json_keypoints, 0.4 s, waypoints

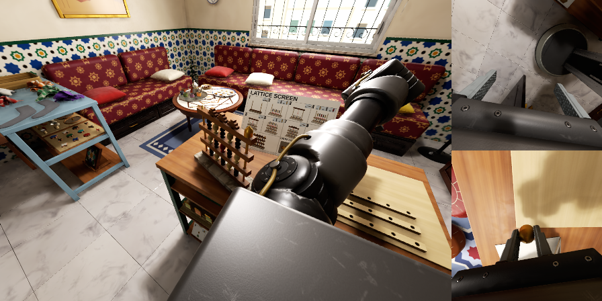R -103 -861 858, 0 0 -100, -17 99 0, 26. L 376 87 974, 0 0 -100, -98 -22 0, 110. Base. Head -62 40. Camera 90 -75 1338, 36 -68 -64, -88 -47 0
{"right": {"points": [-103.4, -860.8, 978.2, -99.4, -883.8, 858.2, -107.2, -838.0, 858.2]}, "left": {"points": [376.0, 87.1, 1094.3, 312.7, 72.6, 974.3, 439.5, 101.4, 974.3]}, "base": [0.0, 0.0, 0.000], "head": [-1.077, 0.696]}

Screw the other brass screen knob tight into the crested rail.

{"right": {"points": [-104.3, -861.8, 1098.8, -98.1, -869.5, 978.8, -109.8, -853.2, 978.9]}, "left": {"points": [376.1, 87.3, 1094.1, 312.8, 72.7, 974.1, 439.5, 101.5, 974.1]}, "head": [-1.076, 0.697]}
